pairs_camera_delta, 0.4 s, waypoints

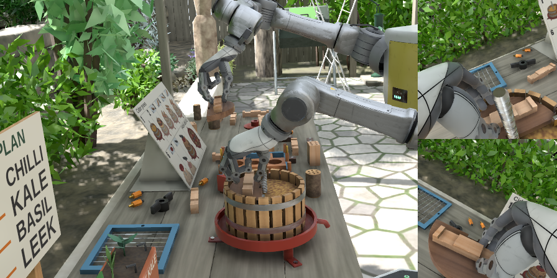R 24 -116 1452, 12 99 7, -99 11 8, 16, tips 16 33 134, 25 66 136, 7 66 135, -11 46 60. L 86 84 1164, 7 81 58, 99 1 -13, 30, tips 15 -27 134, 26 -74 136, 7 -73 135, -11 -45 64. Base. Camera 602, -7 -95 -29

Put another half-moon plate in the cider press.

R: position x=+68 y=+13 z=-131 rotation rx=+0.2 ry=+1.9 rz=-1.0 grip=-15 thumb thumb_x=-6 thumb_y=+24 thumb_z=-9 index index_x=-2 index_y=-14 index_z=-5 middle middle_x=-1 middle_y=-10 middle_z=-4 ring ring_x=+0 ring_y=-1 ring_z=+1 | L: position x=-1 y=-4 z=-56 rotation rx=-0.7 ry=-1.6 rz=-1.3 grip=+1 thumb thumb_x=+0 thumb_y=-1 thumb_z=+0 index index_x=+0 index_y=-1 index_z=+0 middle middle_x=-1 middle_y=+0 middle_z=+1 ring ring_x=+0 ring_y=+2 ring_z=+8 | base forward=+0 left=+0 turn_left=+0.0
